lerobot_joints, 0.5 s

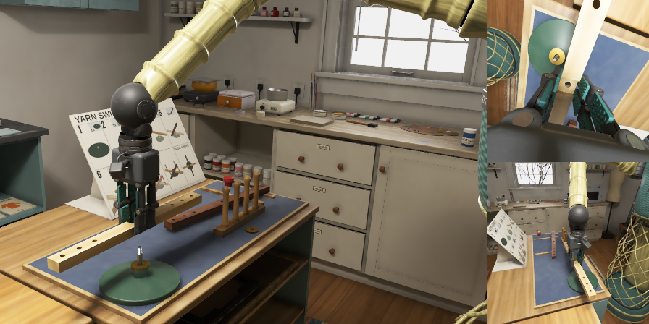R joints 106 7 44 82 -62 -50 -16, 808 65 133, 1 0 -100, 96 -27 1, 30. Torso joints 844. Base. Camera 376 868 525, 25 -93 -28, -96 -27 4
{"j1.pos": 106.2, "j2.pos": 7.4, "j3.pos": 43.6, "j4.pos": 82.3, "j5.pos": -61.9, "j6.pos": -50.3, "j7.pos": -16.4, "grip.pos": 27, "t1.pos": 844.2, "forward.pos": 0.0, "left.pos": 0.0, "turn_left.pos": 0.0}

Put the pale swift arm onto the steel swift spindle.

{"j1.pos": 106.3, "j2.pos": 4.5, "j3.pos": 44.1, "j4.pos": 83.6, "j5.pos": -62.3, "j6.pos": -49.3, "j7.pos": -12.4, "grip.pos": 17, "t1.pos": 843.6, "forward.pos": 0.0, "left.pos": 0.0, "turn_left.pos": 0.0}
